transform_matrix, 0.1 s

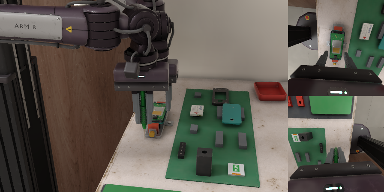R 302 -147 108, 0 0 -100, -99 -11 0, 13. L 301 5 63, 0 0 -100, 100 1 0, 53. Base. Camera 464 -847 496, -20 88 -42, 98 21 -4
right matrix: 0.108 -0.994 0.004 0.302 -0.994 -0.108 0.002 -0.147 -0.002 -0.004 -1.000 0.108; gripper: 0.013
left matrix: -0.006 1.000 -0.001 0.301 1.000 0.006 0.002 0.005 0.002 -0.001 -1.000 0.063; gripper: 0.053
base: 0.000 0.000 0.000

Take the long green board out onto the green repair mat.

right gripper: 0.000
left matrix: -0.005 1.000 -0.001 0.300 1.000 0.005 0.001 0.004 0.001 -0.001 -1.000 0.057
